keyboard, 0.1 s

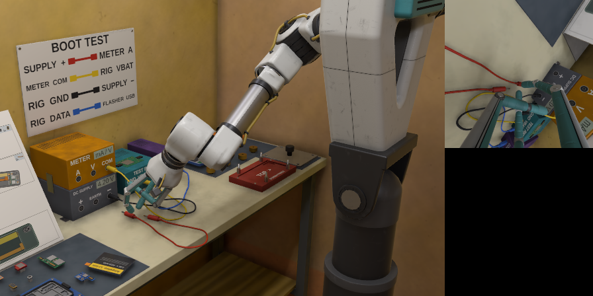R -204 616 1186, -48 80 36, -64 -60 48, 40, tips 0 53 154, 11 6 199, -12 7 199. Base. Camera 646, 0 36 93, 100 -1 0

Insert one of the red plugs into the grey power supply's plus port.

> a1 f5 w1
